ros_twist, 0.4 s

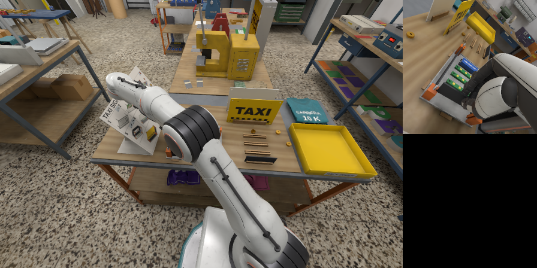R 475 425 122, -5 -7 -100, 12 -99 6, 0, tips 21 56 176, 34 75 178, 9 76 177, -14 60 80, -31 59 72. Base. Head 11 51. Camera 16 174 708, 62 12 -78, 20 -98 0

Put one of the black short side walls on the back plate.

twist: {linear: {x: 0.001, y: 0.000, z: -0.015}, angular: {x: 0.01, y: -0.10, z: 0.00}}
gripper: {position: 0.000}
thumb: {thumb_x: 0.000, thumb_y: 0.000, thumb_z: 0.000}
index: {index_x: 0.000, index_y: 0.000, index_z: 0.000}
middle: {middle_x: 0.000, middle_y: 0.000, middle_z: 0.000}
ring: {ring_x: 0.000, ring_y: 0.000, ring_z: 0.000}
little: {little_x: 0.000, little_y: 0.000, little_z: 0.000}
cmd_vel: {linear: {x: 0.000, y: 0.000}, angular: {z: 0.000}}
head: {pan: 0.00, tilt: 0.00}
